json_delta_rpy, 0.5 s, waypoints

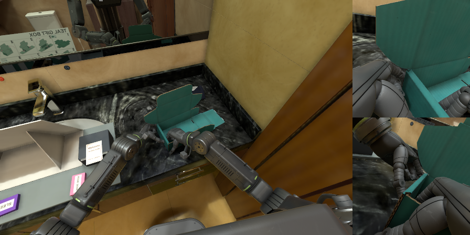R 477 -39 21, 11 41 -90, 84 44 31, 33, tips 36 -7 102, 14 41 105, 5 36 63, -9 34 56, -19 32 50. L 522 -7 43, 8 -78 -63, -99 -13 3, 57, tips 13 10 102, 13 -82 106, 5 -37 62, -8 -34 56, -18 -33 50. Base. Head -10 51. Camera 127 -14 638, 62 -11 -78, -17 -98 0

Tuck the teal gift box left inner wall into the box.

{"right": {"position": {"x": 2.3, "y": -4.1, "z": 3.7}, "rotation": {"roll": 0.0, "pitch": 0.1, "yaw": 0.0}, "grip": 0.35, "thumb": {"thumb_x": -15.3, "thumb_y": 5.3, "thumb_z": 3.4}, "index": {"index_x": 0.4, "index_y": -0.6, "index_z": 0.6}, "middle": {"middle_x": 0.0, "middle_y": -0.1, "middle_z": 0.0}, "ring": {"ring_x": 0.0, "ring_y": 0.0, "ring_z": -0.1}, "little": {"little_x": 0.2, "little_y": 0.1, "little_z": 0.0}}, "left": {"position": {"x": -15.0, "y": 40.5, "z": 15.0}, "rotation": {"roll": 3.8, "pitch": -2.2, "yaw": 3.2}, "grip": 0.74, "thumb": {"thumb_x": 0.1, "thumb_y": 0.6, "thumb_z": 1.5}, "index": {"index_x": 0.0, "index_y": -6.2, "index_z": -1.4}, "middle": {"middle_x": 0.0, "middle_y": 0.0, "middle_z": -0.1}, "ring": {"ring_x": 0.0, "ring_y": 0.5, "ring_z": 0.3}, "little": {"little_x": 0.2, "little_y": -0.1, "little_z": 0.0}}, "base": {"forward": 0.1, "left": -0.1, "turn_left": 0.0}}
